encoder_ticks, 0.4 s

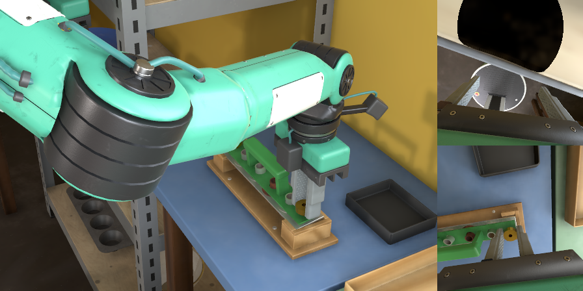R joints 38 64 -56 87 -110 74 -150, 546 -502 67, 1 0 -100, -18 -98 -1, 24. L joints 40 7 -64 108 43 -115 78, 421 -51 157, 0 0 -100, 0 -100 0, 110. Torso joints 720. Base. Camera -30 -1025 666, 52 65 -55, 78 -62 0
2486,2777,1410,3043,794,2894,343,24,2507,2128,1320,3282,2543,735,2940,110,720,0,0,2048

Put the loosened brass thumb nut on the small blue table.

2494,2788,1415,3059,799,2917,371,14,2507,2128,1320,3281,2543,735,2939,110,720,0,0,2048
